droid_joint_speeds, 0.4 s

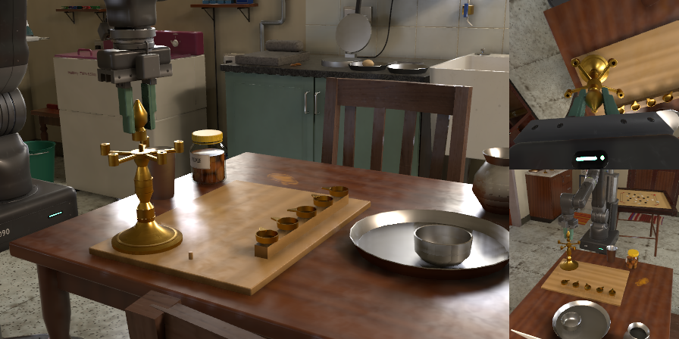R joints -2 27 80 0 73 -167, 541 -46 967, 0 0 -100, 19 98 0, 29. Torso joints 357. Base. Camera 1293 -809 1181, -55 79 -27, 83 56 -2

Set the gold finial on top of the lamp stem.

[0.00, 0.01, 0.01, 0.00, -0.02, 0.00, 1.00, 0.000, 0.000, 0.000, 0.000]
